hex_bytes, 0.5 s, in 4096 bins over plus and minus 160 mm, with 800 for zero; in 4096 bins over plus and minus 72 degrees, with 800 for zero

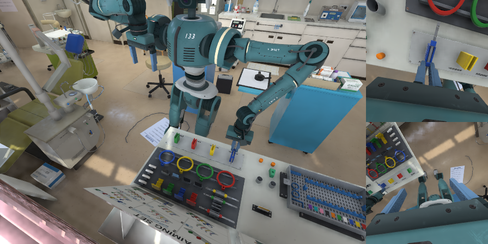R -164 305 680, 0 100 0, -78 0 63, 110. L 252 657 505, -2 100 -4, -92 0 39, 10. Base. Camera 1533, 0 69 73, 100 0 0

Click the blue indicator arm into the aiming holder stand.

8008008008008008000008037FF8147F77D67FDCD5800800800
